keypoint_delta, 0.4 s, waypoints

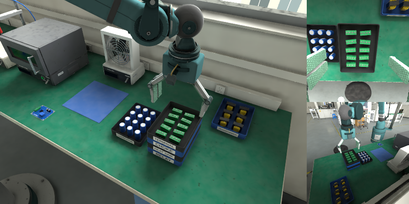R 89 519 552, 0 100 0, 87 0 -49, 164. Camera 721, 0 67 74, 100 0 0

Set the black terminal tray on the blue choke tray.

R500487500501501500501500500
